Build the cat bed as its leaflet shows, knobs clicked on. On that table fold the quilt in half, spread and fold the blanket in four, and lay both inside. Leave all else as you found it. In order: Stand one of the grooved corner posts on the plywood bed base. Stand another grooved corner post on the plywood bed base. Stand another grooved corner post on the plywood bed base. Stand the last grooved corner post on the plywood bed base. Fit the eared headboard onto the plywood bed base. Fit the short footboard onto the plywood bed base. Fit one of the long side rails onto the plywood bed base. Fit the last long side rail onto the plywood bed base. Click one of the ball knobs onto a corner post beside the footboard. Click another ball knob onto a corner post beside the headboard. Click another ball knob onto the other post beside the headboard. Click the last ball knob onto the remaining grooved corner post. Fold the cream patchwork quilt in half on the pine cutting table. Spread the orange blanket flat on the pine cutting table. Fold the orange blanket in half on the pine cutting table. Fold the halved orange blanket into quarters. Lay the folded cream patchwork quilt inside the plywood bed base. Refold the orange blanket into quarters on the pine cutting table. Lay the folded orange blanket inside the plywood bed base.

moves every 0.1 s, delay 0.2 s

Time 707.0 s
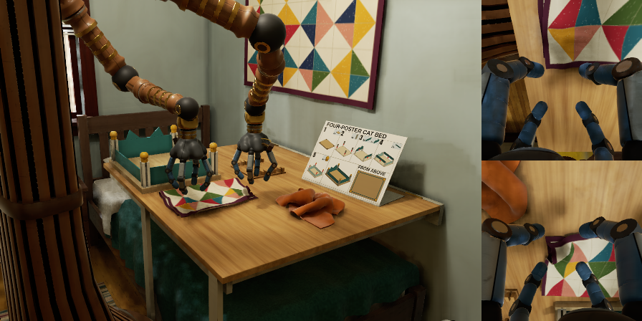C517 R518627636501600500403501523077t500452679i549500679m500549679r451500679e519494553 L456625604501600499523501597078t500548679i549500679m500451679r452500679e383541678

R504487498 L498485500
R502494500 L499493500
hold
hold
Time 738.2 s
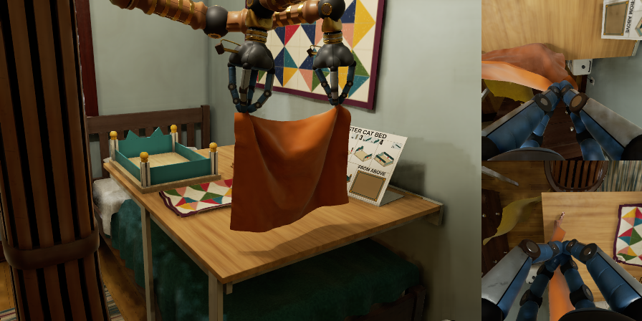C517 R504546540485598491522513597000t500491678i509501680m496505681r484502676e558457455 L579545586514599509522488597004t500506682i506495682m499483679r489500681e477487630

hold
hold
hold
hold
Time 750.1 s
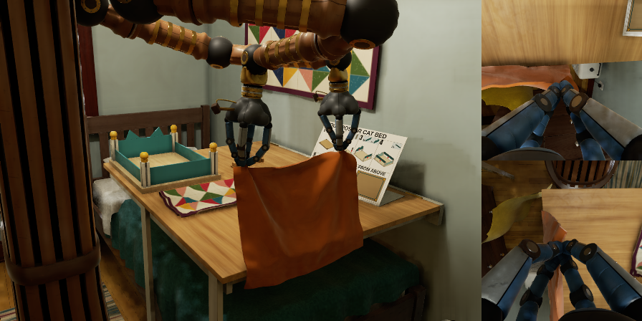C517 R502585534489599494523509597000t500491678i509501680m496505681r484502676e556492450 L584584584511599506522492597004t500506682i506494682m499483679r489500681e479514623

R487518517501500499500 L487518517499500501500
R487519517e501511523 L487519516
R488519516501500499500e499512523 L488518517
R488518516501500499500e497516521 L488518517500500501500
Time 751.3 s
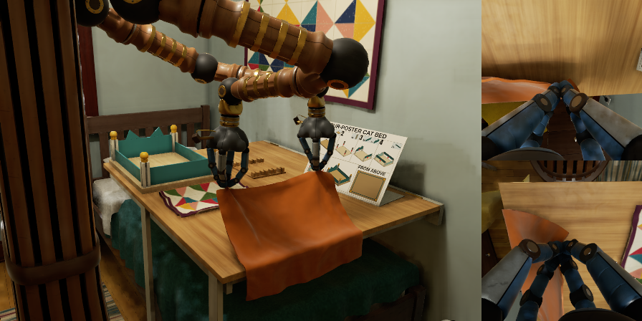C517 R489609556493600496523505597000t500491678i509501680m496505681r484502676e553514480 L570610606507600503523495597004t500506682i506494682m499483679r489500681e465528635

R489519516501500498500 L488519516
R488519516 L489519516
R488519516502500499500e492511519 L488519516500500501500
R488519515502500499500e492510518 L488519516499500501500
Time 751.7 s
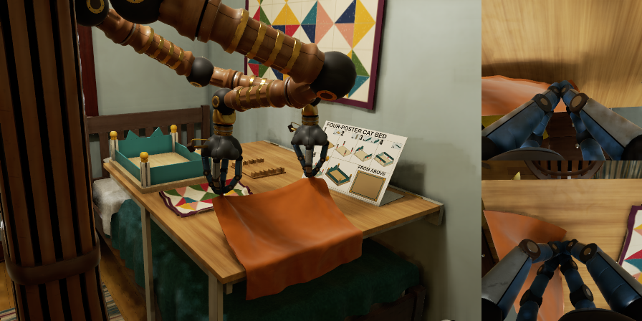C517 R484618564495600496523505597000t500491678i508501680m496505681r484501676e549522489 L565618613505600502523496597004t500506682i506494682m499482679r489500681e461532637

R489519515501500498500e491511518 L489519516499500501500
R488519516502500498500e489512518 L489519515499500501500
R488519516e489512516 L489519515499500501500
R488519515502501499500e489511516 L488519516500500502500
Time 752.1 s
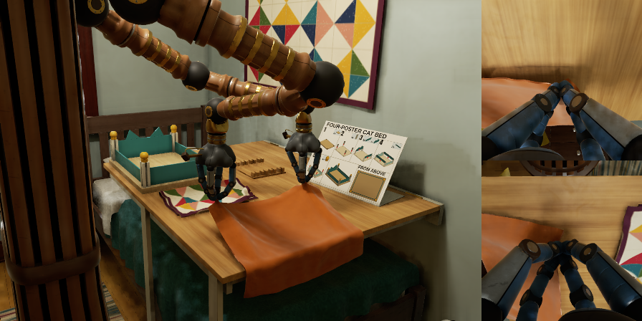C517 R480627571497600498523503597000t500491678i508501680m496505681r484501676e545527498 L561627621504600501523498597004t500506682i506494682m499482679r489500681e457535638

R488519516502500498500 L488518517500500502500
R488518516 L488517516499500501500
R487516517501500499500 L487516518
R487514518 L487515518
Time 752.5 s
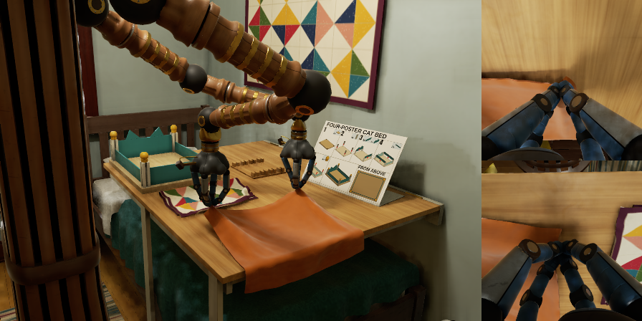C517 R475635579499600500523501597000t500491678i508501680m496505681r484501676e539533506 L556635628501600500523500597004t500506682i506494682m499482679r489500681e455538639

R488512517 L488512517e496499505
R490509515 L489509515e496498505
R492506511 L491505512
R494504507 L494504507
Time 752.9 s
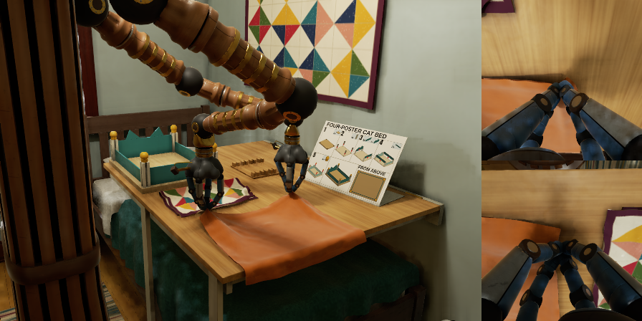C517 R470641587500600500523500597000t500491678i508501680m496505681r484501676e533537513 L551641636501600499523500597004t500506682i506494682m499482679r489500681e451539641

R496502503 L497502502
hold
hold
hold
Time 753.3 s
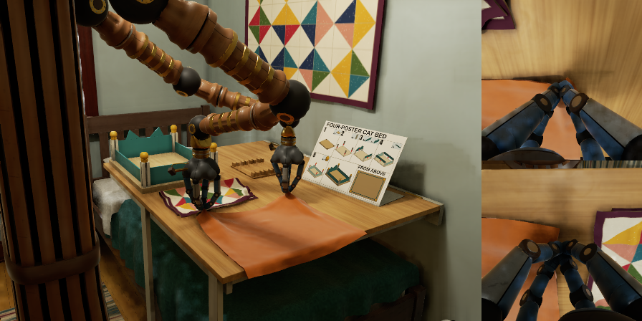C517 R468642590500600500523500597000t500491678i508501680m496505681r484501676e532538515 L549643639501600499523500597004t500506682i506494682m499482679r489500681e449540642

hold
R501501499 L500500499
R501501498 L500500498
hold
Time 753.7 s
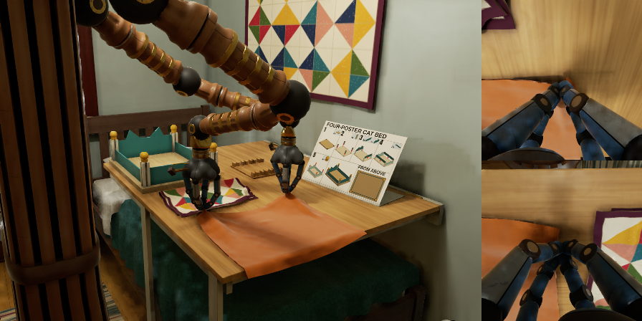C517 R468642590500600500523500597000t500491678i508501680m496505681r484501676e532538515 L549643639501600499523500597004t500506682i506494682m499482679r489500681e449540642

L500500498
hold
hold
hold
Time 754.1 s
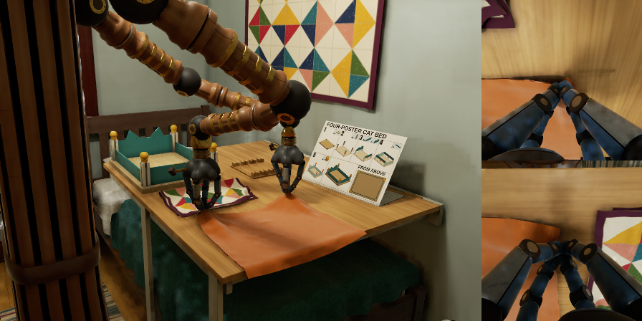C517 R469642590500600500523500597000t500491678i508501680m496505681r484501676e532538515 L550643639501600499523500597004t500506682i506494682m499482679r489500681e450540642

hold
R500500499
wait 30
R497502501 L498501502
R494505503 L498503506
R492507505 L497506510
R490509507e493502511 L497507512
R489509508 L497507513
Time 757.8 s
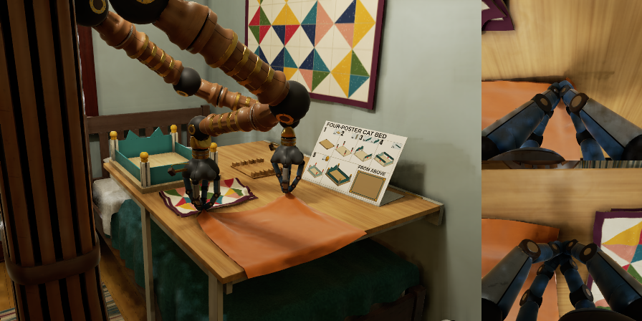C517 R467643591500600500523500597000t500491678i508501680m496505681r484501676e530539517 L549644641501600499523500597004t500506682i506494682m499482679r489500681e450540642

R489509508 L496508514501501501500
R489509507 L496508513
R490509506 L497507512
R491507504 L498505510
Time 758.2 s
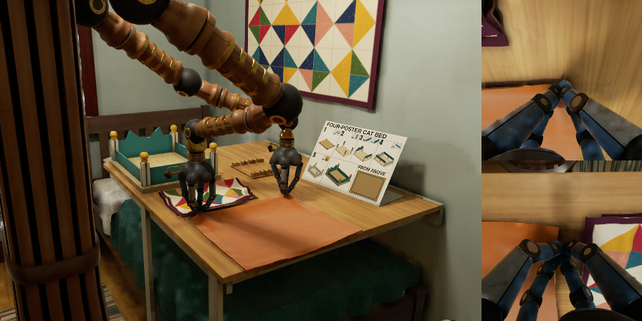C517 R463647595500600500523500597000t500491678i508501680m496505681r484501676e526542522 L548647647500600500524500597004t500506682i506494682m499482679r489500681e451540641

R493506503 L498504507
L499502503
L500500501
hold
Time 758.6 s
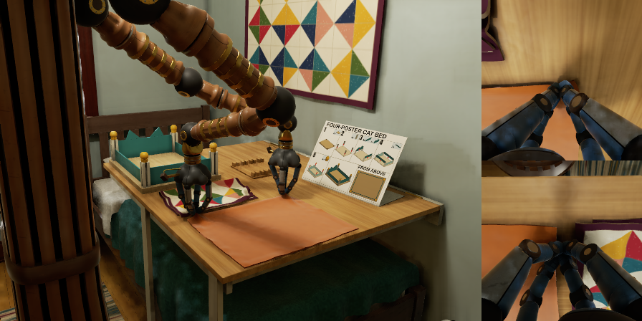C517 R460650597500600500523500597000t500492678i508502680m496505681r484502676e523543524 L547650651499600500524501597004t500506682i506494682m500482679r489500681e451540640

hold
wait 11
Rt500523484m504460470 L500499499i458505470r539500470
R498499498t500515488i472498477m504471478r522498485 L500498499t500477486i467504478m500528481r530500476
Rt500491500i500498495m504498493r503498496 Lt500500495i494504492m500506493r502500494
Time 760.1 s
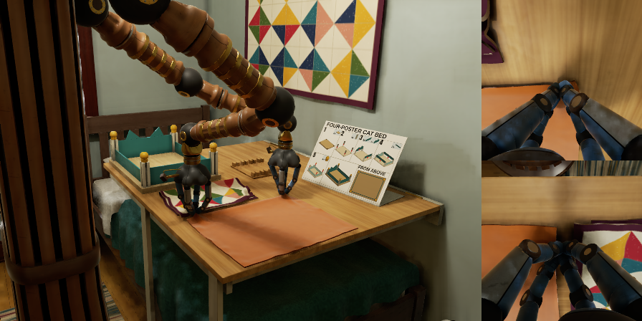C517 R460650598500600500523500597000t500492678i508502680m496505681r484502676e523543524 L547650652499600500524500597004t500506682i506494682m500482679r489500681e451540640

Rt500476503i520498500m504522499r485499502 L500498499t500522498i525504499m500487499r481500499
Rt500477502i525498500m504529501r480501504 Lt500527498i528504498m501483501r476500501
Rt500483501m502523502 Lt500522500i525504500m501480503r476500500
Rm501515500 Lt500512499i514502499m500490502r488500499
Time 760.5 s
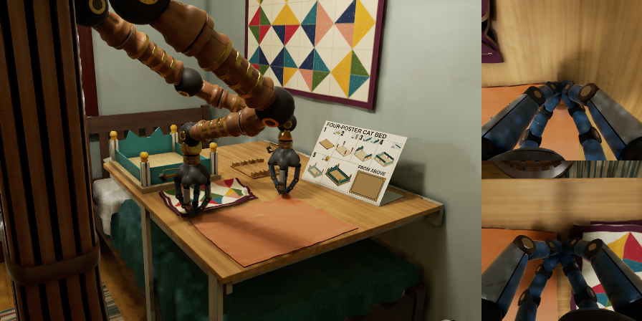C517 R459650597500600500523500597017t500477679i518500678m499513678r478499676e523543524 L548649652500600500524500597019t500517680i515497679m499478676r481500679e451540641

R500500499t500497500r497500501 Lt500504499m500497500r497500499
Lm500501500
hold
Lr501500500
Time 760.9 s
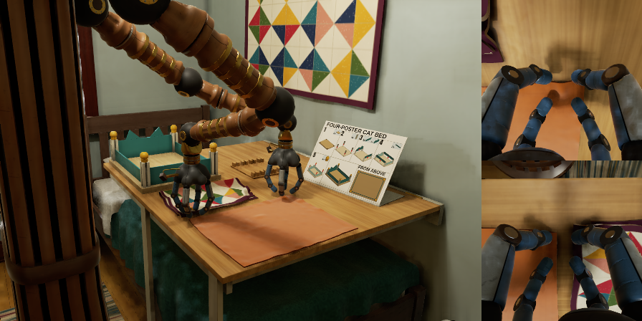C517 R459650597500600500523500597048t500466679i534500679m500533679r465500679e523543524 L548649652500600500524500597051t500534679i534500679m500464679r464500679e451540641

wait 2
R500495498t500495500i505500500m500506500r495500500 L499494499t500506500i506500500m500494500r494500500
R501488498t500492500i508500500m500508500r493500500e507490502 L499488499t500508500i507500500m500493500r493500500
R502480497 L498480499500499500500
R504476495499500500500i504500500 L497475498
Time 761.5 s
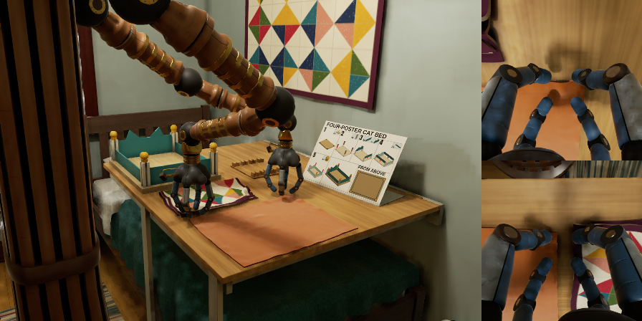C517 R459648597500600500523500597055t500463679i537500679m500537679r463500679e524542524 L548647652500600500524500597056t500538679i537500679m500462679r463500679e450540642

R511474490 L493474497e491491515
R518474484 L488475496i501500500r499500500e487492517
R522477481 L486476496e485494516
R524479480 L484478495
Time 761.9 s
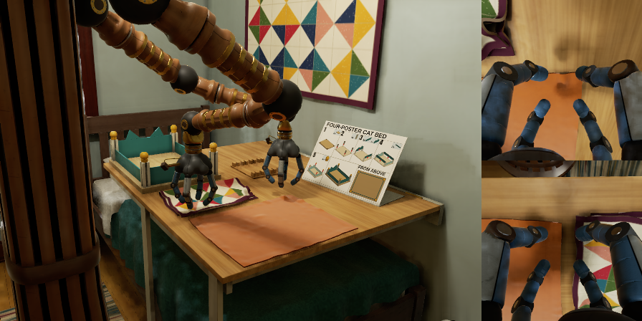C517 R463637594500600500523500597065t500458679i542500679m500542679r458500679e531536519 L545637651500600500523499597065t500542679i542500679m500458679r458500679e443537650

R525479480 L483479495
R524479481e521480479 L484479496
R521481483e518480482 L485481496
R518484485e515484483 L487484497
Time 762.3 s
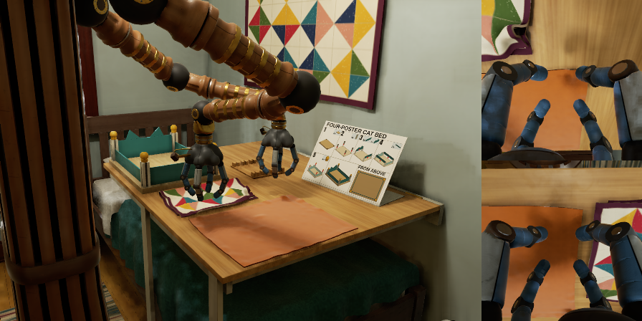C517 R472628587500600500523500597065t500457679i542500679m500542679r458500679e538531511 L539628650500600501523499597065t500542679i542500679m500458679r458500679e436537655

R514489488e511488487 L490488497
R509493491 L493492497
R505496495 L497496499
hold
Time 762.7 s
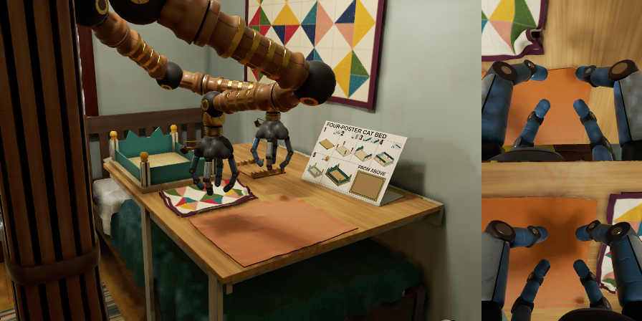C517 R481620580500600500523500597065t500457679i542500679m500542679r458500679e545524502 L533620649500600500523500597065t500542679i542500679m500458679r458500679e430536660

R500501499 L499500499
hold
R500501499t500503500i496500500m500497500r503500500 Lt500497500i498500500m500503500r503500500
R505501497t500503499i496500499m500496499r504500499 L498501497t500497499i496500499m500504499r504500499
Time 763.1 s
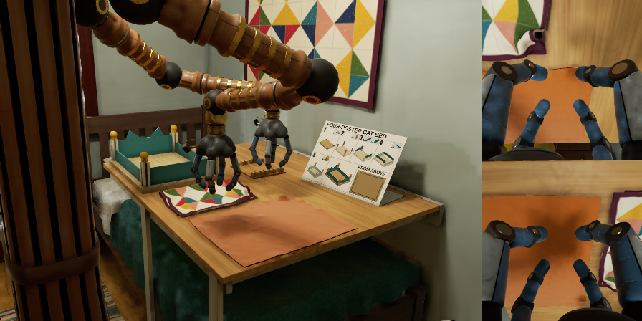C517 R482619579500600499523501597065t500457679i542500679m500542679r458500679e546524502 L533619649500600500523500597065t500542679i542500679m500458679r458500679e430536660

R512501494t500508497i488500496m500488496r512500496 L496501494t500491497i487500496m500513496r513500496
R521502490t500501499i497500499m500498499r503500499 L493502491t500500501i500501500m500501500r501500500
R527503487t500505499i493500498m500493498r507500498 L491502488t500496499i494500498m500507498r507500498
R533503485t500498502i505500502m500504502r495500502e512486474 L489503486t500502501i504500502m500495502r495500502
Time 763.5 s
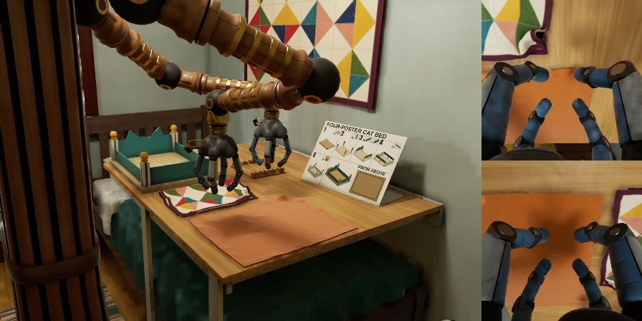C517 R486619578500600499523501597052t500463677i535500677m500535677r465500677e547523497 L532619648500600500523500597051t500536677i535500677m500466677r465500677e428537660

R538503483t500500501i499500500m500499500r501500500e512484472 L488503485t500501501
R540503483t500497501i505500502m500505502r495500502e510487470 L488503485
R539504483e509487471 L488504485i502500501r498500501
R539504483e508486473 L487504485
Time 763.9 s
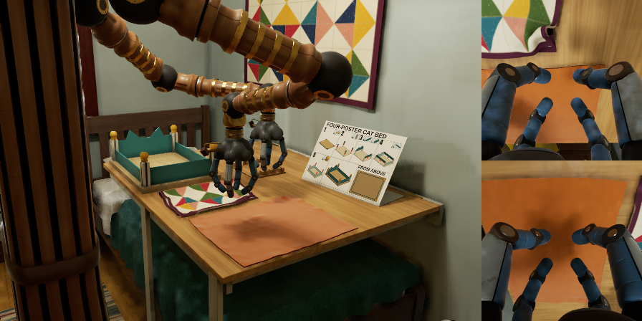C517 R501621571500600500523501597053t500463678i535500678m500535678r465500678e552518484 L527620642500600500523500597056t500538679i537500678m500463678r462500678e424540660

R539503483e506488474 L487503485
R539503483e505488475 L487503486
R539504483e504489477 L487504486
R539504484e504488479 L488504485
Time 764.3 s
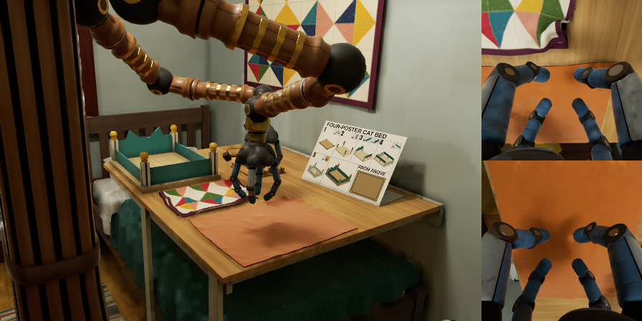C517 R519622563500600500523500597058t500461678i538500679m500538679r462500679e554513472 L522622636500600500523500597057t500539679i538500679m500462679r461500679e420543660

R539503484e503489480 L488505486
R538504484e502490481 L488506488
R537507484e501493484 L489508488
R535515485e499499488 L487514487
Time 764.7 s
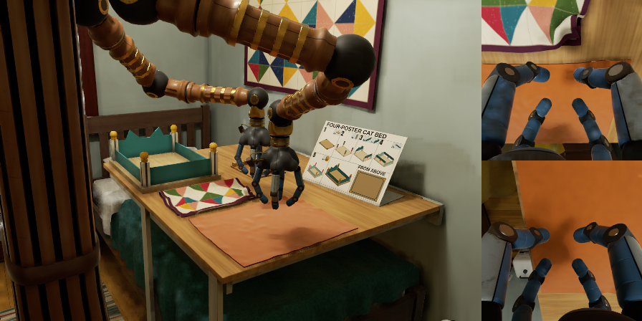C517 R536623556499600500523501597058t500461678i538500679m500539679r462500679e555509462 L516624630500600500523500597057t500539679i538500679m500462679r461500679e416546659

R531522486e498504492 L485521486
R523526489501500499500 L487525489
R517526493 L490526493
R511521495 L493522496
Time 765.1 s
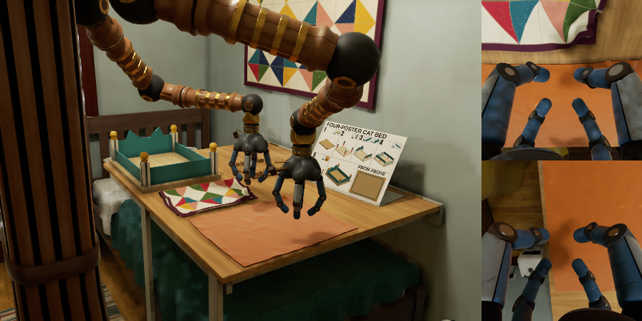C517 R551631549499600500523501597058t500461678i538500679m500539679r462500679e554511458 L511631624500600500523500597057t500539679i538500679m500462679r461500679e412551657

R507515496 L495515498
R503508498 L497507499
L498503499
hold
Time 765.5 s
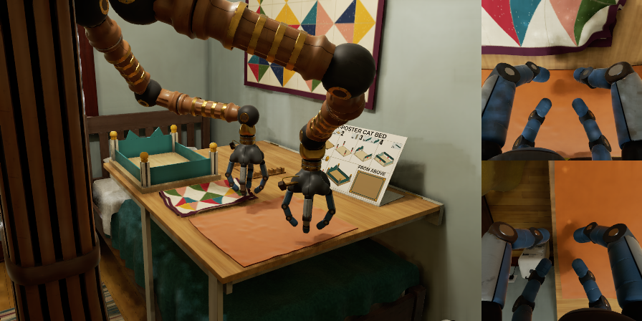C517 R556639547500600500523500597058t500461678i538500679m500539679r462500679e552515458 L508639623500600500523500597057t500539679i538500679m500462679r461500679e410553655

hold
R499500499
hold
hold
L499501501
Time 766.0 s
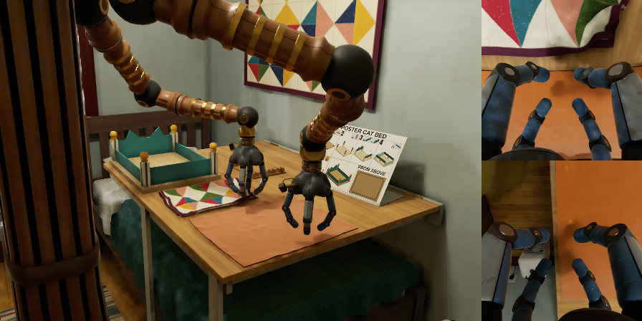C517 R556639547500600500523500597058t500461678i538500679m500539679r462500679e552515458 L508639623500600500523500597057t500539679i538500679m500462679r461500679e410553654

hold
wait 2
R499504499 L499504499
R499509499 L499509498
R499515499 L499515498e504500498
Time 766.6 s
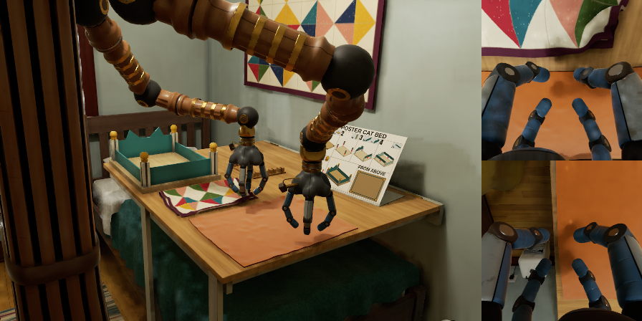C517 R556639547500600500523500597058t500461678i538500679m500539679r462500679e552515458 L508639623500600500523500597057t500539679i538500679m500462679r461500679e410553655

R500518499 L500518498
R500520498e498508508 L500519499500500499500
R499519498499500500500 L499519498
R499515498 L499515499
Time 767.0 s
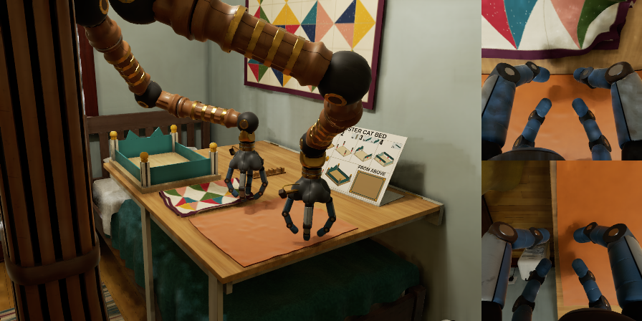C517 R556646546500600500523500597058t500461678i538500679m500539679r462500679e551520460 L509646623500600500523500597057t500539679i538500679m500462679r461500679e411555652

R499511499 L499511499
hold
L499502499
hold
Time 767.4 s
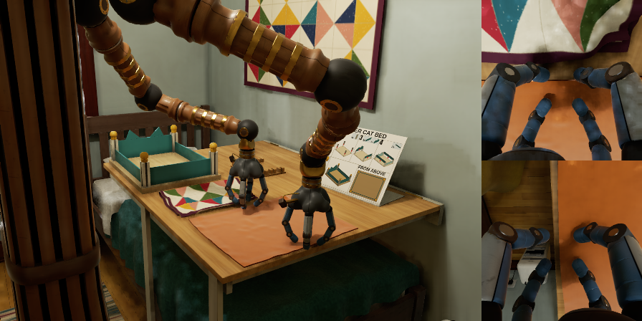C517 R556652546500600499523501597058t500461678i538500679m500539679r462500679e550522461 L508652622500600500523500597057t500539679i538500679m500462679r461500679e411557651

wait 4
L499500500
hold
hold
R499502501 L499502500
R499504501 L499503500
R499504500 L499504499
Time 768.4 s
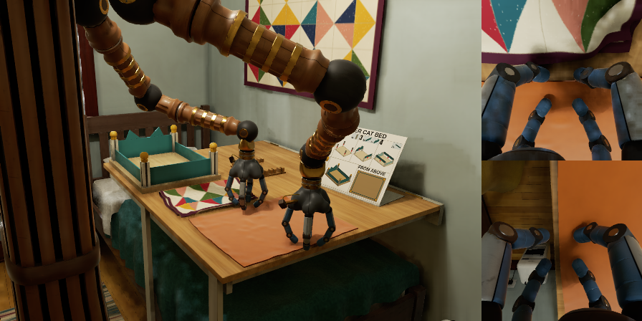C517 R556652546500600499523501597058t500461678i538500679m500539679r462500679e550523461 L509652622500600500523500597057t500539679i538500679m500462679r461500679e411557651

R499504499 L499504499
R499504499 L499504500
R499504499 L499503500
L499503500
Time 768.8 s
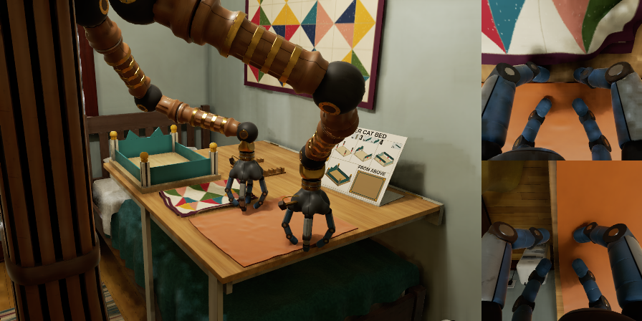C517 R556654546500600499523501597058t500461678i538500679m500539679r462500679e549524462 L509654622500600500523500597057t500539679i538500679m500462679r461500679e411557650

hold
Ri501500500
hold
Rt500502500i498500500m500498500r503500500 L499502500t500497500i497500500m500502501r503500500
R499503500t500504500i496500500m500496500r505500500 L499502499t500494500i495500500m500504501r505500500
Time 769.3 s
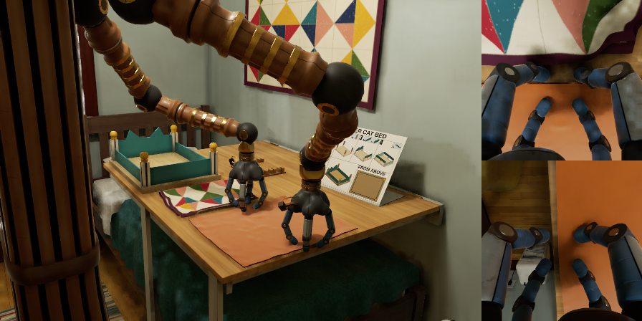C517 R556654546500600500523500597058t500461678i538500678m500539678r462500679e549524462 L509654622501600500523500597057t500539679i538500679m500462678r461500679e411557650

R498503501r505500500 L500502499m500504500
Rt500504501i496500501m500496501r505500500 L500502499t500494500i495500500m499505500r505500500
R498502501t500504501i496501501m500496501r505500500 L500502498t500494500i495500500m499505500r505500500
R497502501t500505500i496501500r505500500 L500502498t500494500i495500500m499505500r505500500
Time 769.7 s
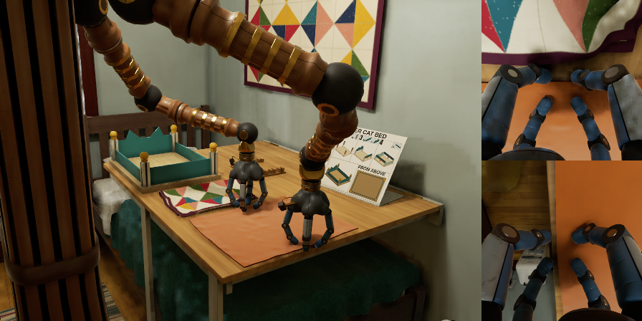C517 R556654547500600500523500597050t500465679i535499678m500535678r467500679e549524462 L509654622501600499523500597047t500532679i534500679m501466679r466500679e412557650

R497503501t500506500i495501500m501495500r505500500 L500502498t500494500i495500500m499505500r505499500
R497503501t500506500i495501500m501495500r506500500 Lt500494500i495500500m499505500r505499500
Rt500505500i495501500m501495500r506500500 L500502498t500494500i495500500m499505500r505499500
R497503501t500506499i495501500m501496500r506500499 Lt500494500i495500500m500505500r505500500
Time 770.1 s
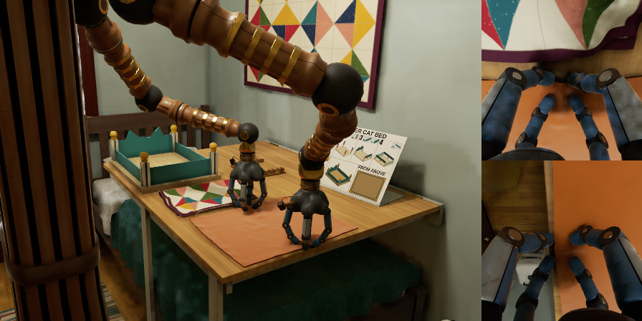C517 R556654547500600500523500597038t500472679i529499679m499530679r473500679e549524463 L509654621501600500523500597033t500524679i528500679m500472679r472500679e412557650

R497503501t500506499i495501500m501496500r506500499 L500502498t500494499i494500499m500504500r505500500
R497503501t500505500i496501501m501496501r505500500 Lt500494499i494500499m500504500r505500500
R497503501t500504500i495501500m501496500r505500500 L500502498t500495500i495500500m499504500r505499500
R497503501t500505500i495500500m501496500r505500500 Lt500496500i496500500m499504500r505499500
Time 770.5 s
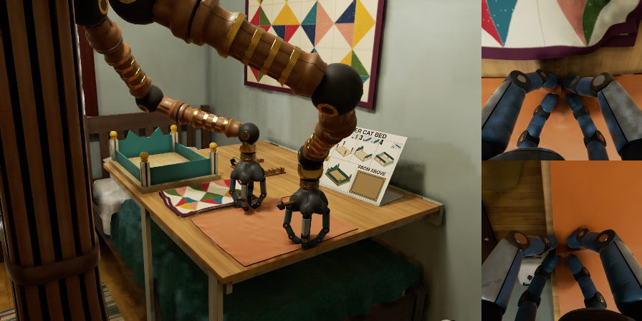C517 R555654548500600500523500597027t500478679i525500679m499525678r479500679e549524463 L510654620501600500523500597021t500518679i522500679m501477679r477501679e413558649

R497503501t500505500i495500500m501495500r506501500 L500503498t500495500i495500500m499504500r505499500
R497503502t500505500i495500500r506501499 Lt500495500i495500500m499504500r505500500
Rt500505500i495501500m501495500r507501499 L499502498t500495500i495500500m499504500r505500500
R497503501t500505500i494501500m501495500r508501499 L500503497t500497499i494500499m500505500r501500499
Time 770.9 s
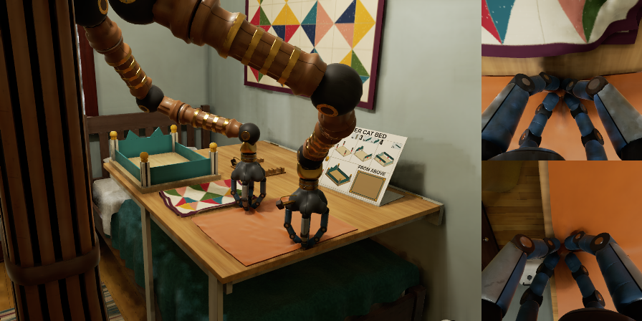C517 R555654549500600500523500597016t500484679i519499679m499520679r483499680e549525464 L511654619501600500523500597012t500513680i517500679m500481679r482500679e413558649

R497503502t500506499i499501499m501499499r504501498 Lt500499499i493500499m500505500
Rt500507499 Li492500499m500506500r500501499
Rt500503498i495501498m500497499r508501496 Lt500493496i491499495m500507496r508501496
Rt500511493i482500491m500483492r521501489 Lt500483490i478499485m501520487r522501488
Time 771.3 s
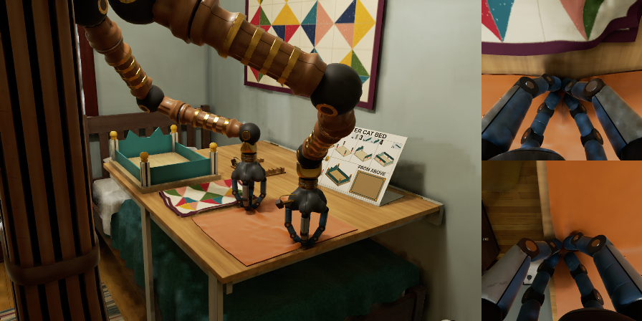C517 R554654549500600499523501597012t500488680i519500679m500519679r483499681e549525464 L511654619500600500523500597009t500513680i515501681m499484680r481499679e414558649

Rt500519487i469500482m500471483r534501479 Lt500474484i467499475m501531477r534500478
Rt500525482i462500473m500464475r541501470 Lt500473482i464499472m501535474r536501475
L499503499
Lm500534475
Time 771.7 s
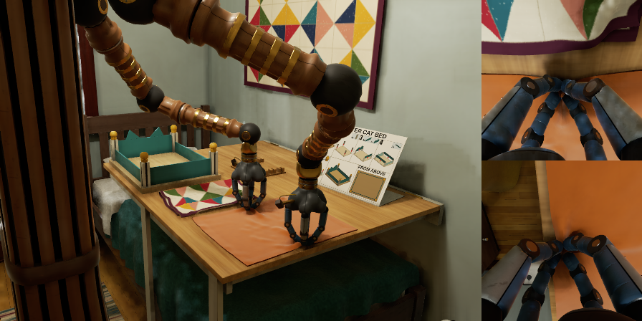C517 R555654550500600499523500597005t500490678i517499679m499515677r487498680e549525464 L511654619500600500523500597005t500510679i513501679m500486678r484499678e414558649

R497504499
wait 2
R497500499 L499499499
R497495499 L499494499
R498489500e504489499 L499488500
R499482500e506485498 L499482500
